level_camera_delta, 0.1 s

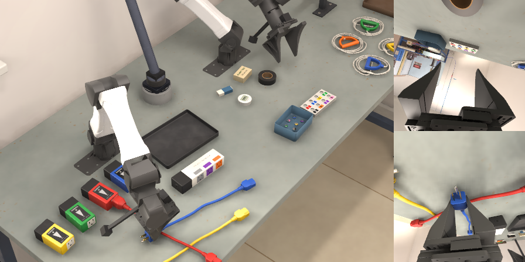R -142 1370 1058, 26 95 18, -56 0 83, 27. L 275 1275 1712, 45 57 -69, 77 13 62, 75. Camera 1387, -1 68 73, 100 2 0

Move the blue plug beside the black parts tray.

R499499503501501501490
